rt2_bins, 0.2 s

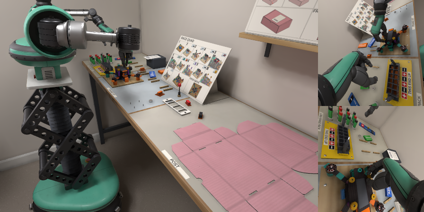R 420 134 91, 1 1 -100, 59 80 1, 7, tips 15 36 124, 24 59 125, 6 57 125, -10 42 56, -22 41 51. L 384 354 185, 1 0 -100, -64 77 -1, 21, tips 15 -22 125, 16 -72 125, 6 -44 75, -10 -40 66, -21 -39 60. Base. Camera 2 -1163 494, 40 79 -47, 89 -46 -1

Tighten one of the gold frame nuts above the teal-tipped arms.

0 128 128 129 128 128 128 234 127 122 130 129 131 129 128 130 129 129 127 128 128 128 128 128 128 128 128 128 128 200 128 128 128 128 128 128 128 128 128 128 128 128 128 128 128 128 128 128
